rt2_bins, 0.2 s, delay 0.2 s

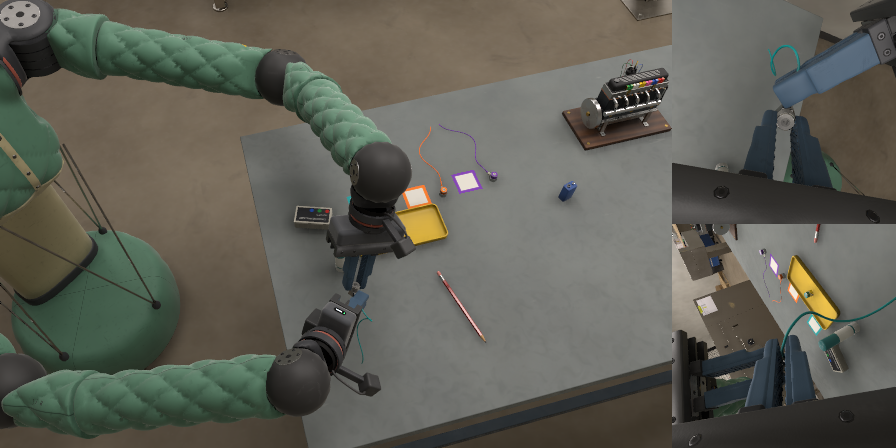R 992 176 230, -14 87 -48, 3 -48 -88, 5. L 966 199 238, 7 -41 -91, -59 -75 30, 14. Camera 1230 -155 1108, -34 41 -84, 80 60 -3

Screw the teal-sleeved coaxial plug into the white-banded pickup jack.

0 128 128 128 128 128 128 255 128 128 128 128 128 128 254
